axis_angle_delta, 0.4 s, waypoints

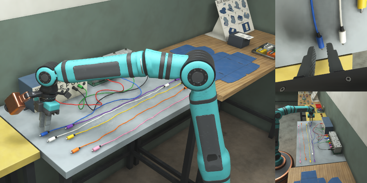R 721 304 46, 4 17 -98, -97 24 0, 23. Camera -126 1131 865, 41 -77 -49, -86 -50 6

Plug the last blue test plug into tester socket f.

position: 0.1 -0.1 -3.1; rotation: -0.11 0.14 -0.98 0.8
